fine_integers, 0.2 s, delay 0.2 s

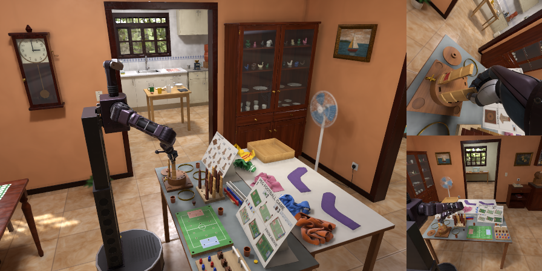R 390 -40 215, 18 -14 -97, 37 93 -6, 3, tips 14 34 104, 18 51 104, 3 48 102, -9 34 56, -18 33 50. Base. Camera 46 -1751 1127, 30 88 -38, 95 -33 -2
38951,-4030,21510,5354,28801,-1539,339,1438,3364,10389,1817,5079,10380,350,4846,10176,-856,3356,5578,-1814,3320,5031,0,0,0

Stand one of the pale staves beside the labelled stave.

39148,-4191,22091,5358,28806,-1555,2181,1374,2055,10442,1826,6048,10499,338,5903,10404,-858,3356,5585,-1783,3276,5085,3,-8,-1
